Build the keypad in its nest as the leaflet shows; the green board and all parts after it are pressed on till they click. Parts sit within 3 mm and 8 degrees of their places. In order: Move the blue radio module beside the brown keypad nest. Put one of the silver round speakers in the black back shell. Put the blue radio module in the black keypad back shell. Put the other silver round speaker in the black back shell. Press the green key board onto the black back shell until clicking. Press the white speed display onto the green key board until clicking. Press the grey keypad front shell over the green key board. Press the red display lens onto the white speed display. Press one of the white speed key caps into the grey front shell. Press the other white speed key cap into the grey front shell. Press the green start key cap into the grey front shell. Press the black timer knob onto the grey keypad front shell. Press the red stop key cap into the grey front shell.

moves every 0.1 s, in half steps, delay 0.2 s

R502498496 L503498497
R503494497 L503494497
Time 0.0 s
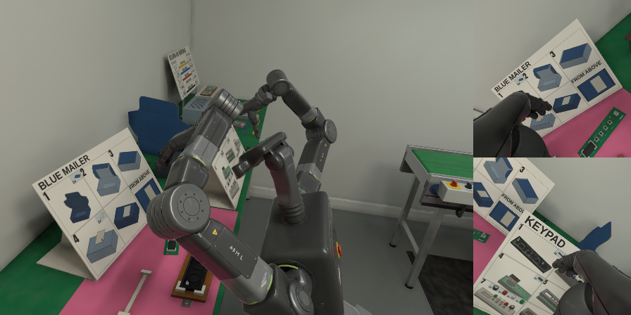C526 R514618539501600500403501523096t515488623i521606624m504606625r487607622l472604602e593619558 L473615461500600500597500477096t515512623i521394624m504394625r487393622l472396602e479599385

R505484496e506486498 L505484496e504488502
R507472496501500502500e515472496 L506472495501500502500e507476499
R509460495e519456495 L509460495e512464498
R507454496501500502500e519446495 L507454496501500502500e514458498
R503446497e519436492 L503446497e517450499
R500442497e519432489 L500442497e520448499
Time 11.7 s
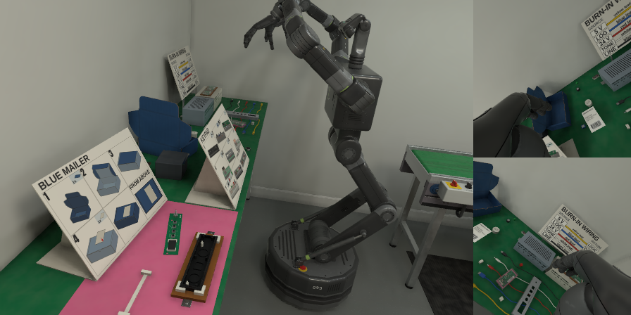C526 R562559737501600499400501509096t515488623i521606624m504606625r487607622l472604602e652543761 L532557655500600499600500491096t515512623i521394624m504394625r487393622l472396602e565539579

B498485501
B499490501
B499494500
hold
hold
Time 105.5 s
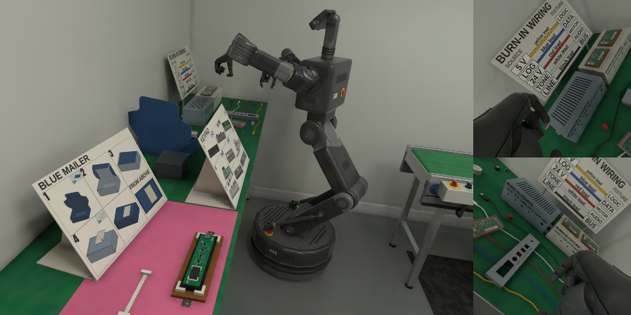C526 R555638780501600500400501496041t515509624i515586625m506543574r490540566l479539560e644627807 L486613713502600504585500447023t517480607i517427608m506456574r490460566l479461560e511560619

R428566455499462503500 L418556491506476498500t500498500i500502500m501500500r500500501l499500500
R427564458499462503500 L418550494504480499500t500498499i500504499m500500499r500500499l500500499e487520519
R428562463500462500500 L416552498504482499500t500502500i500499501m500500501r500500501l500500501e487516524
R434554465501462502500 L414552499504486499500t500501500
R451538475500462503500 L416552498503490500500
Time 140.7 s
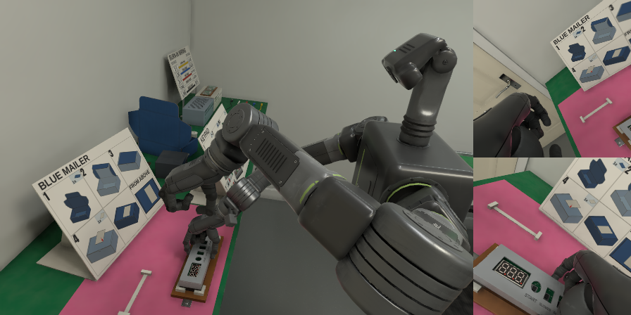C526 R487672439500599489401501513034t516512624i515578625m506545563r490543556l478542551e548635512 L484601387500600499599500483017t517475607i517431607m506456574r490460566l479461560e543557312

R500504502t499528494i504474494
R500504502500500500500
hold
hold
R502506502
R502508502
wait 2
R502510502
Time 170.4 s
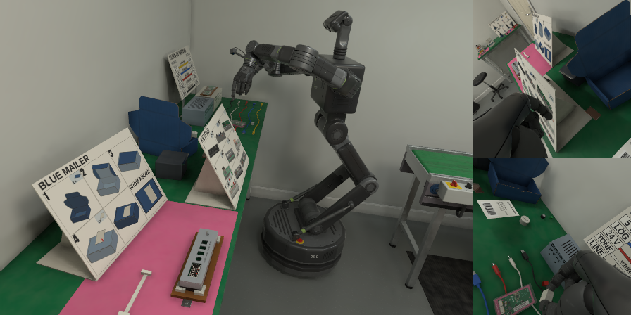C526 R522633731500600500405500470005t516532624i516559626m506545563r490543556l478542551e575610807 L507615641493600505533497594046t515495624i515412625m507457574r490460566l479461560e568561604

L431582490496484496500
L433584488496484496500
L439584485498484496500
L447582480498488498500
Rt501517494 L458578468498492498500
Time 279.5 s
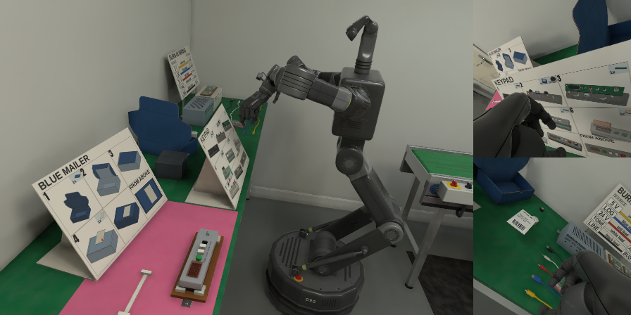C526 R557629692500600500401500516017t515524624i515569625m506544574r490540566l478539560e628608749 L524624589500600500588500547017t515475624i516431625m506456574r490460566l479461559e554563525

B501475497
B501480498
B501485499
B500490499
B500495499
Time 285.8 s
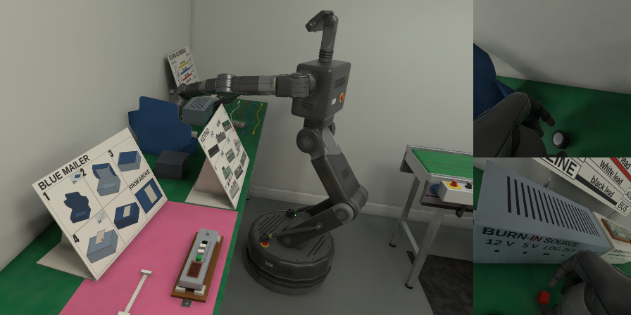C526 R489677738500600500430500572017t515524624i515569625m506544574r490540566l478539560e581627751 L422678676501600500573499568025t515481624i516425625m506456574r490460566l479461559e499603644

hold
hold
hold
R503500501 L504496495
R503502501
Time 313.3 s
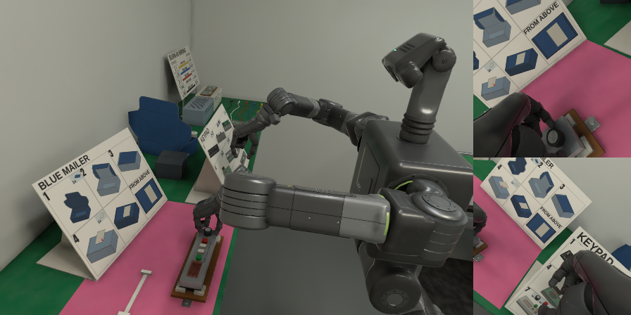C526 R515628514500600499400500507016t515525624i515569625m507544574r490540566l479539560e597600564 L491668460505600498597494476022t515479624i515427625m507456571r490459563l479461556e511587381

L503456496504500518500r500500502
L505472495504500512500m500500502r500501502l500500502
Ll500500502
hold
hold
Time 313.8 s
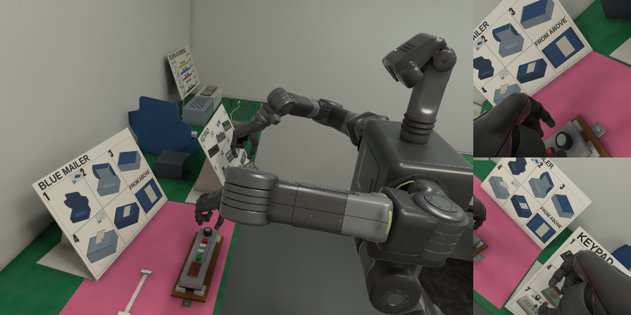C526 R515628513500600499400500507016t515525624i515569625m507544574r490540566l479539560e597600564 L492661459496600501597504475022t515479624i515427625m506457574r490459565l478461558e511583379

R502498498
Lt500497500i500502500
L500500500t500492500i500508500
L498500500498502500500t500488500i500511500
L498502498t500490500i500511500
L498502498500500500500t501493498i501507498m500500499
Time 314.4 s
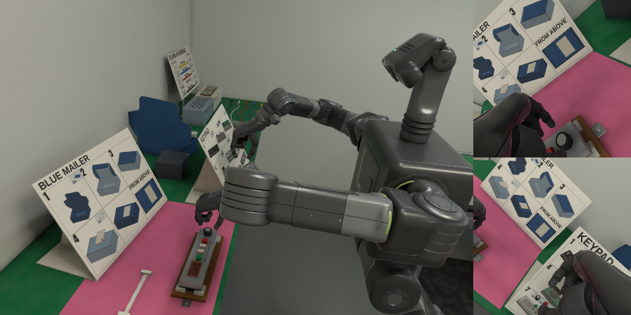C526 R515628513500600499400500507016t515525624i515569625m507544574r490540566l479539560e597600564 L491662460496600501597504475016t515474624i515431625m507456574r490459566l478461559e511583380

L500506498t500501500i500502500m499500500
L500508498t500499500i500502500
L502510498t501489497i502511497m500500498r500500499l501500499
L502510500t500500501i500501500m501500500r500500501l500500501
L502510500t500498499i500502499r499500500l501500500
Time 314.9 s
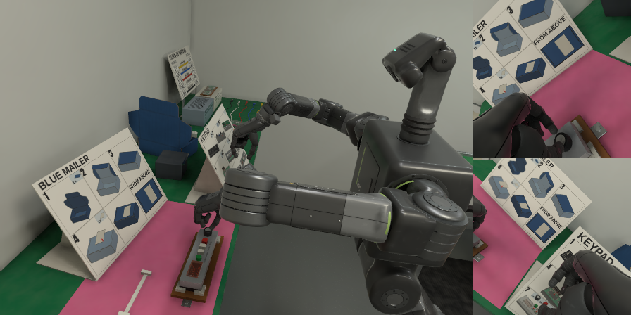C526 R515628513500600499400500507016t515525624i515569625m507544574r490540566l479539560e597600564 L491664460496600501597504475000t515465624i516443624m506456574r490459565l479461559e511585380

L500512498t501497499i499500500m500500498r500500498l500499498
L499512496t501495499i500503500r500500497l501500497
L499512496t501494498i500503499m500500497r500500497
L499512496t501493498i500504499m500500497r500500497l500500498
Lt501495499i500501500m500500497r500500497l500500498
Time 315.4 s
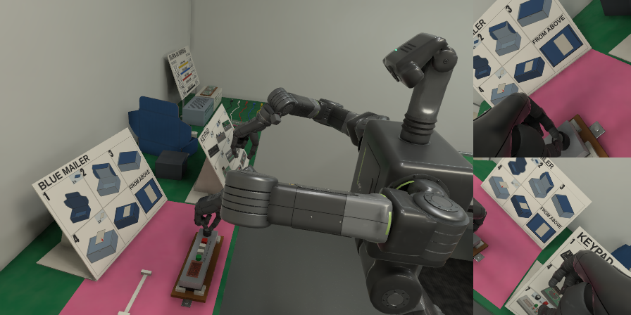C526 R516628513500600499400500507016t515525624i515569625m507544574r490540566l479539560e597600564 L491664460496600501597504475000t515464624i517447623m506456572r490459563l479461557e511585380

Lt501496499i500499500m500500497l500500498
Lt501497499m500500497r500499497l500499498
Lt501498500i500497501r500499498
L499508496t501500500i499496501r500499500l500499500
L499502496t501505501i499491502m500500502r500500502l500500502
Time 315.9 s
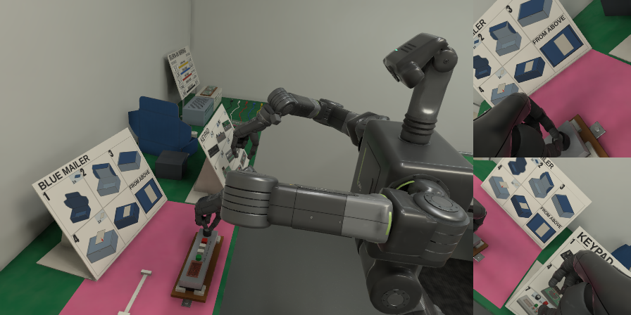C526 R516628513500600499400500507016t515525624i515569625m507544574r490540566l479539560e597600564 L491664460496600501597504475000t515464623i517447623m507456567r490459559l479460554e511585380

L499488496t500510501i498486502m500502504r500501504
L499466494t500512501i498484502m500502505l501502504
L500444486m500501504
L502430469r500500502l500501503
L503434445500498500500m500499502r500500502
L501446419500496498500r500500502
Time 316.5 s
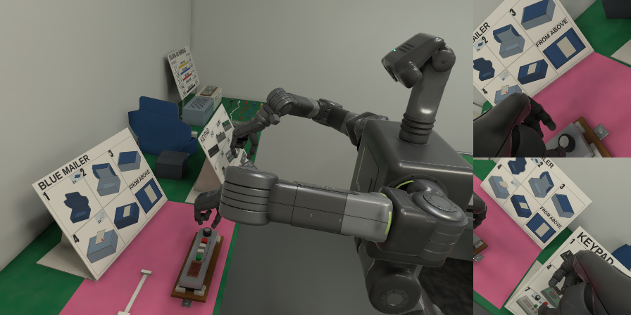C526 R515628514500600499400500507016t515525624i515569625m507544574r490540566l479539560e597600564 L490656457496600501597504475017t515476624i515430625m507458572r490460563l479461558e512579376

L501460399r500500502l500500501
L502466391500496498500m499499501
L505468388500496498500
L508468390497496496500
L505466388497496496500e547476399
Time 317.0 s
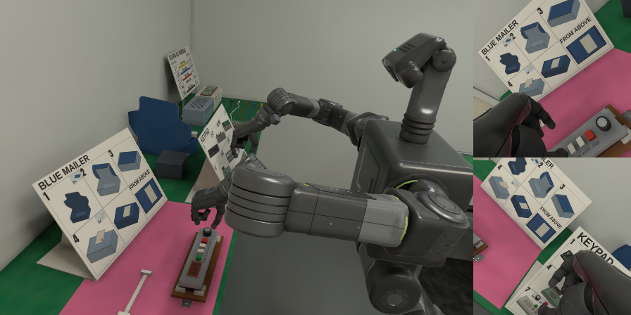C526 R515628513500600499400500506016t515525624i515569625m507544574r490540566l479539560e597600564 L490646436497600501598503478018t515476624i515430625m506457574r490460566l478461560e516572352

L501466389500496498500e557480396
L499466389500494498500
L502466393
L501470405498496498500
L502478421
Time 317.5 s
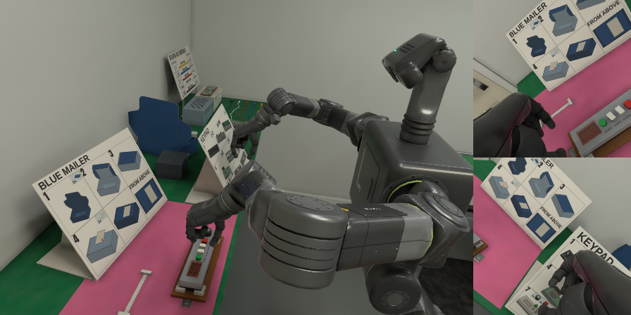C526 R515628513500600499400500507016t515525624i515569625m507544574r490540566l479539560e597600564 L490637406499600500598501482019t515476624i515429625m506456574r490460566l478461560e529568326

L501488449500498498500
L501494478
hold
hold
hold
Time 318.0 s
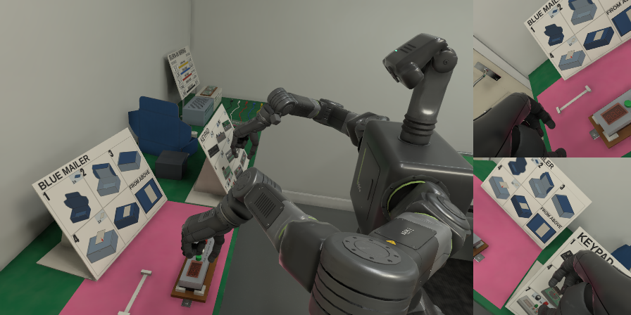C526 R516628513500600499400500507016t515525624i515569625m507544574r490540566l479539560e597600564 L490634395500600500599500483019t515476624i515429625m506456574r490460566l478461560e538570316

hold
L500500498
hold
L498500498
hold
L500500500
hold
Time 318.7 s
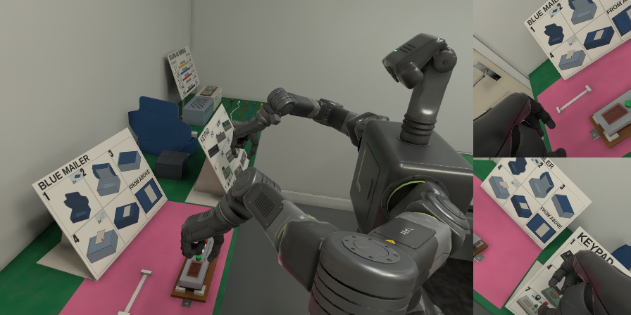C526 R515628513500600499400500507016t515525624i515569625m507544574r490540566l479539560e597600564 L490634395500600500599500484019t515476624i515429625m506456574r490460566l478461560e537570316

hold
hold
hold
hold
hold
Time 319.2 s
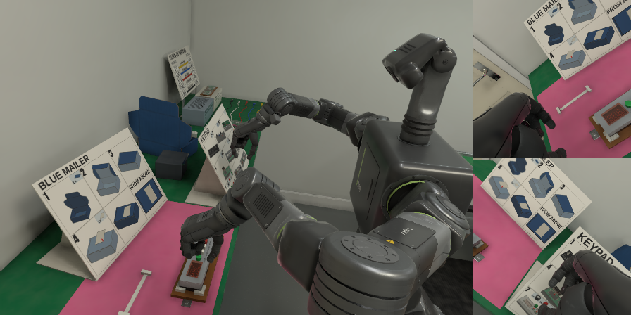C526 R515628513500600499400500507016t515525624i515569625m507544574r490540566l479539560e597600564 L490634395500600500599500484019t515476624i515429625m506456574r490460566l478461560e537570316

hold
hold
hold
hold
hold
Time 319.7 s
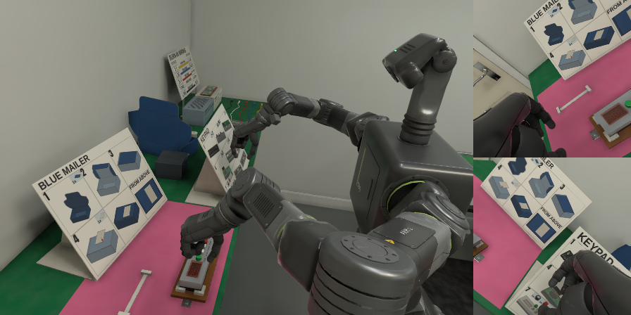C526 R515628513500600499400500507016t515525624i515569625m507544574r490540566l479539560e597600564 L490634395500600500599500484019t515476624i515429625m506456574r490460566l478461560e537570316

done
